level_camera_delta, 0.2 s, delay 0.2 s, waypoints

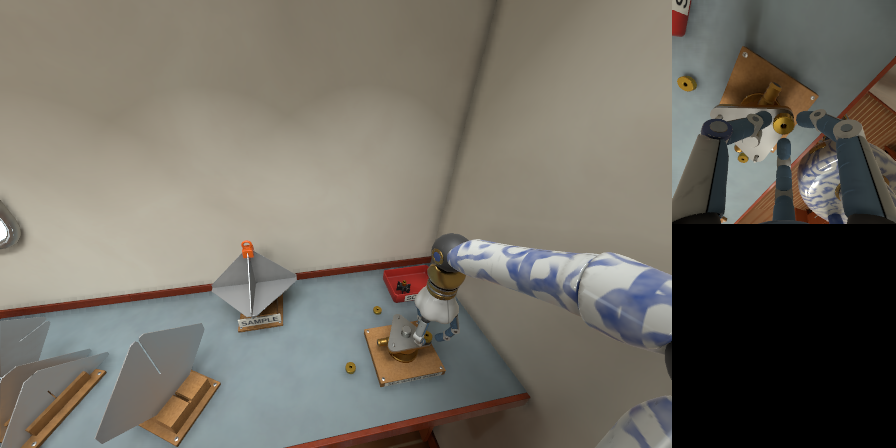R 224 558 382, 1 100 0, 22 0 -98, 33, tips 0 -24 146, 21 13 146, -21 12 146. Base. Camera 669, 0 54 84, 100 0 0

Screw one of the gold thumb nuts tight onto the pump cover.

R500506500500501500487t500507500i494496500m505497500 B500500500
